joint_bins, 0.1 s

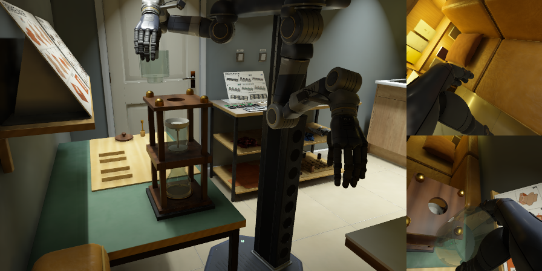R joints 45 99 -73 101 102 -68 1, 461 -73 494, 0 0 -100, 54 84 0, 96, tips 14 -8 123, 22 109 122, 5 103 125, -12 99 121, -28 100 105. L joints 83 -6 -7 123 17 -84 -27, 224 481 237, 0 0 -100, -70 -72 0, 96, tips 15 12 123, 21 -106 124, 4 -106 125, -13 -107 122, -28 -104 102. Torso joints 765. Base. Camera 853 857 547, -51 -80 -32, -85 53 0

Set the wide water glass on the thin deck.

114 129 127 120 132 128 118 220 128 128 128 128 129 128 128 128 128 128 128 128 128 128 128 128 128 128 128 128 128 128 255 128 128 128 128 128 128 128 128 128 128 128 128 128 128 128 128 128 128 128
